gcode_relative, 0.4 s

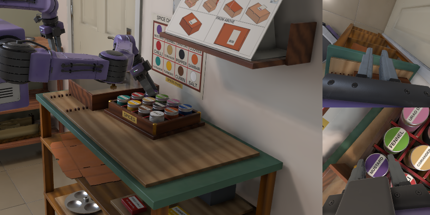R 654 -93 925, 39 -38 -84, -69 -73 0, 49. L 479 395 1004, 19 7 -98, 98 8 20, 18. Base. Camera -349 -1414 1466, 59 73 -35, 79 -61 5

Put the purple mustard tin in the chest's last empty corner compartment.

T1 G91 G1 X0.3 Y0.2 Z-1.1 A0.0 B0.0 C0.0 S64.1
